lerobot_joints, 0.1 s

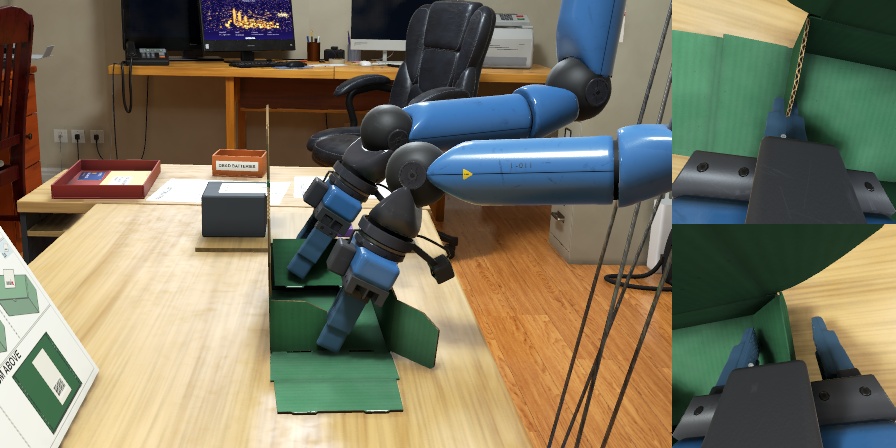R joints -18 -2 89 -11 -56 22, 524 -107 50, 54 1 -84, 1 -100 0, 60. L joints -18 -4 88 -9 -60 22, 488 116 22, 44 1 -90, 2 -100 0, 2. Torso joints 791. Base. Camera 542 1072 421, -6 -96 -26, -100 5 2
{"right_j1.pos": -18.3, "right_j2.pos": -2.0, "right_j3.pos": 89.1, "right_j4.pos": -11.5, "right_j5.pos": -55.8, "right_j6.pos": 21.7, "right_grip.pos": 64, "left_j1.pos": -18.1, "left_j2.pos": -3.6, "left_j3.pos": 88.2, "left_j4.pos": -9.4, "left_j5.pos": -60.4, "left_j6.pos": 22.0, "left_grip.pos": 2, "t1.pos": 790.6, "forward.pos": 0.0, "left.pos": 0.0, "turn_left.pos": 0.0}

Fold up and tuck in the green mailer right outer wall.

{"right_j1.pos": -18.5, "right_j2.pos": -2.3, "right_j3.pos": 86.4, "right_j4.pos": -13.0, "right_j5.pos": -51.1, "right_j6.pos": 23.2, "right_grip.pos": 21, "left_j1.pos": -18.1, "left_j2.pos": -3.5, "left_j3.pos": 87.8, "left_j4.pos": -9.5, "left_j5.pos": -60.3, "left_j6.pos": 22.2, "left_grip.pos": 0, "t1.pos": 790.5, "forward.pos": -0.1, "left.pos": 0.0, "turn_left.pos": 0.0}
